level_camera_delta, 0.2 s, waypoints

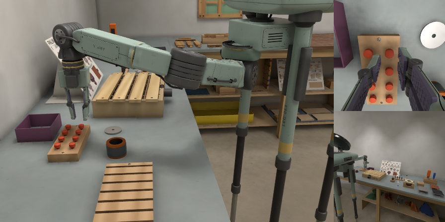R -285 372 903, 0 100 0, 100 0 5, 28. Base. Camera 455, -1 38 93, 100 1 0

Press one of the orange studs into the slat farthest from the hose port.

R500501501 B500500500
